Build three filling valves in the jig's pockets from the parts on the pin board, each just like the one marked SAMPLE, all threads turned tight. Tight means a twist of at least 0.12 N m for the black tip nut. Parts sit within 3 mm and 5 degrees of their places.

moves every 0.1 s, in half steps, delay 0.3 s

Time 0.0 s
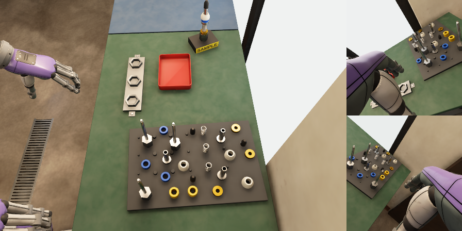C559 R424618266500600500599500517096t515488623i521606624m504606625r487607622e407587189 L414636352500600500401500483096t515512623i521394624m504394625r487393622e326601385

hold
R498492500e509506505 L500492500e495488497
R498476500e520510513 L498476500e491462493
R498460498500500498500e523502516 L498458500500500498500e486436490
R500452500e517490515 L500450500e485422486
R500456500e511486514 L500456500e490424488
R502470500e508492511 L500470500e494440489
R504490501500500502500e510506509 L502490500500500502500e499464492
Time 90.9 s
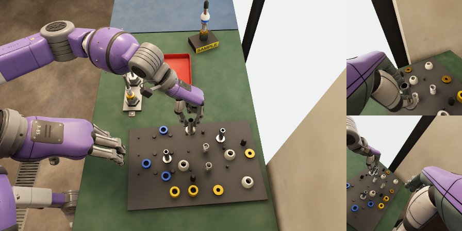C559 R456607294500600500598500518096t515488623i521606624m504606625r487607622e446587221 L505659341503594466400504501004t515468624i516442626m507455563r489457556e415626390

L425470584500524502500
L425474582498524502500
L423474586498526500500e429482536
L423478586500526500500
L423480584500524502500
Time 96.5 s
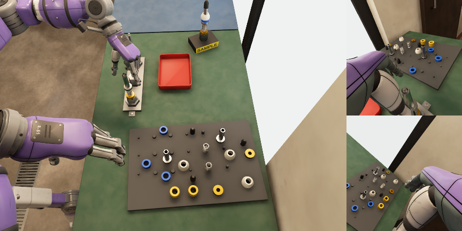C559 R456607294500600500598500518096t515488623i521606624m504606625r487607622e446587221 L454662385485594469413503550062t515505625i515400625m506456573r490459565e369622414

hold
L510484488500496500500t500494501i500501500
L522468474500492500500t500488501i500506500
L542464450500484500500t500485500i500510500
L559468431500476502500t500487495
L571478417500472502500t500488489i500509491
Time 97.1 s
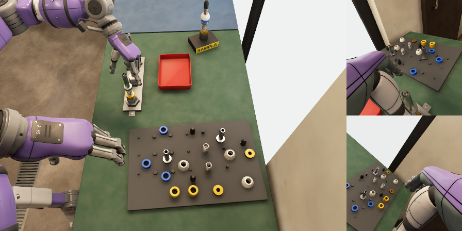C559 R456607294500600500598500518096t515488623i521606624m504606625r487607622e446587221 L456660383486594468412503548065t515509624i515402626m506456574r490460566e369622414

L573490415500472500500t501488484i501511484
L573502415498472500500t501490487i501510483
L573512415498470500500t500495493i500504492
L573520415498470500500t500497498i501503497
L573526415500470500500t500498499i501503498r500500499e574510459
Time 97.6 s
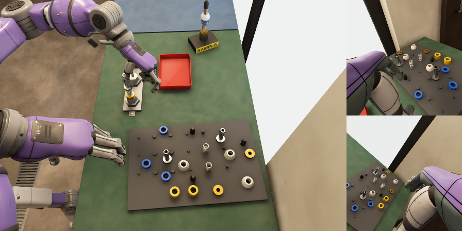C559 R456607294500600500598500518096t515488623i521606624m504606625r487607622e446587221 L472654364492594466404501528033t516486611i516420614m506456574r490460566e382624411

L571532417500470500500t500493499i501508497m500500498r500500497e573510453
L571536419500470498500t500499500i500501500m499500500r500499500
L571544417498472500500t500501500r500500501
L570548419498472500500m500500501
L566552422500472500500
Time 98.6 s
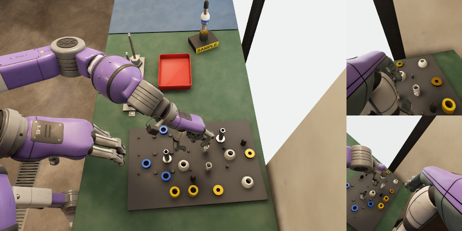C559 R456607294500600500598500518096t515488623i521606624m504606625r487607622e446587221 L510673321508593464403500477026t516481606i516425608m506456574r490460566e420634381

L539556455500482500500e521518417
L525540469500488498500e512512439
L514528485500492498500
L507516495
L504508499
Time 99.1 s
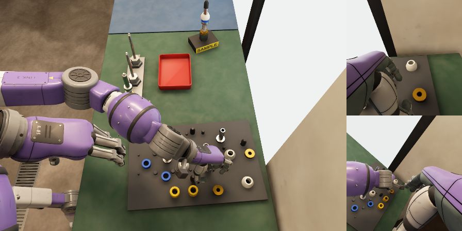C559 R456607294500600500598500518096t515488623i521606624m504606625r487607622e446587221 L524688305515593465409500459026t516481606i516425608m506456574r490460566e431639354

hold
hold
hold
L504512489
L510524476
L510534474
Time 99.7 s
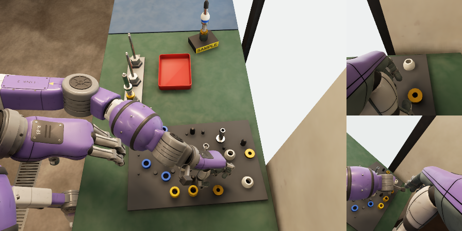C559 R456607294500600500598500518096t515488623i521606624m504606625r487607622e446587221 L525690304516593466409500458026t516481606i516425608m506456574r490460566e431640351

L507538483
L503538491
L502526498
L502514502
hold
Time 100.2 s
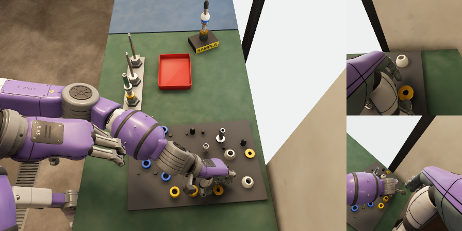C559 R456607294500600500598500518096t515488623i521606624m504606625r487607622e446587221 L527697299516593466409500458026t516481606i516425608m506456574r490460566e431642343

hold
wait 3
Lt500495500i500505500
hold
Li500505500
Li500505500
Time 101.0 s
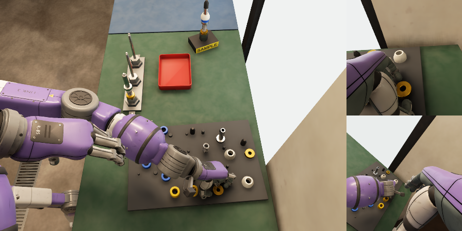C559 R456607294500600500598500518096t515488623i521606624m504606625r487607622e446587221 L527700299516593466409500458026t516482606i516425608m506456574r490460566e431643341

L500502500t500498500i501505500
Lt500498500i501505500
Lt500496500i500499500
L500502500t500499500i500501499
Lt500498499i500503498m500500497r500500497
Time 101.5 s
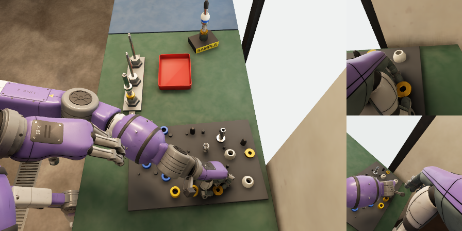C559 R456607294500600500598500518096t515488623i521606624m504606625r487607622e446587221 L527700299516593466409500458018t517477606i517432608m506456574r490460566e431643341

hold
Lt500498499i501504499m500500497r500500497
Lm500500497r500500497
Lm500500497r500500497
L500498500t499499500m500500497r500499498
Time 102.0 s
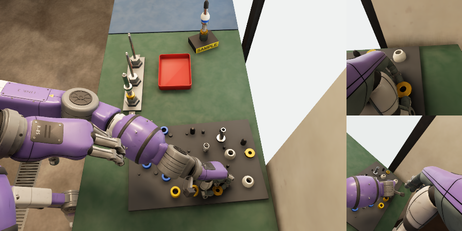C559 R456607294500600500598500518096t515488623i521606624m504606625r487607622e446587221 L527700299516593466409500458016t517476606i517433607m506456571r490460563e431643341

L500488502i500503499
L499470504500498500500
L490448514500494500500
L475432533500490500500e498478571
L460424553500486500500e491476593
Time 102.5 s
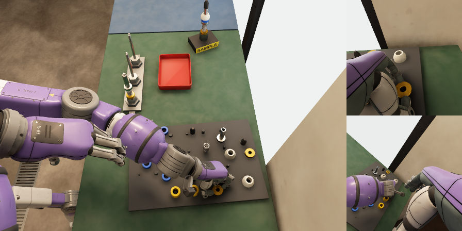C559 R456607294500600500598500518096t515488623i521606624m504606625r487607622e446587221 L527699300516593466409500458016t517475606i517433608m506456568r490459560e431643342

L451432567500484502500
L444438574500480502500
L440446579500478502500t500499499
L439452583500478502500i500504499e465486583
L439460583500478502500r500499499e462486577
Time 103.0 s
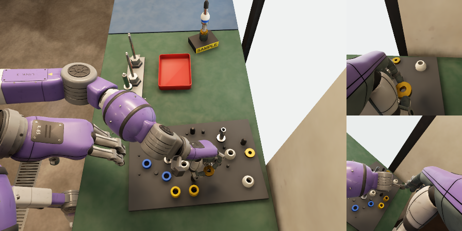C559 R456607294500600500598500518096t515488623i521606624m504606625r487607622e446587221 L518682311520593468415500447016t517475606i517433608m506456567r490459560e429638360

L437464584500476500500m500500499e458486574
L435466586500476500500e453486571
L434468588500476502500e449486568
L435472586498476502500e449486559
L436474588498476502500
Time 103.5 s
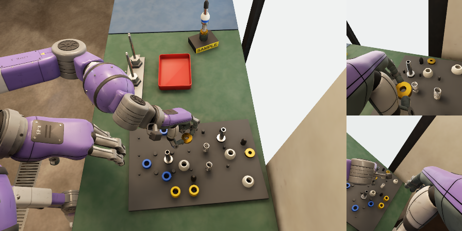C559 R456607294500600500598500518096t515488623i521606624m504606625r487607622e446587221 L501669336528592474429501429016t517476606i517434608m506456567r490458560e417635385

L436476588500476502500
L436476588500476502500
L436478588500476502500
L434480590500476502500e429476549
L434482588500476502500e428474543
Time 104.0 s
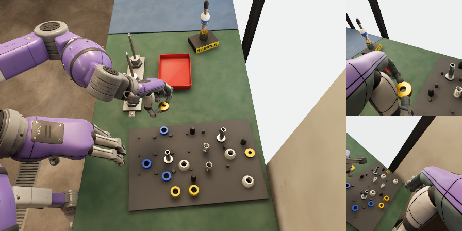C559 R456607294500600500598500518096t515488623i521606624m504606625r487607622e446587221 L486663356532592479444500417016t517476606i517434608m506456567r490458559e405632397

L434482588500474500500e423474539
L435486586500476500500
L436488588500476502500i500503499
L434488590500476502500m500500501
L434492588500476502500
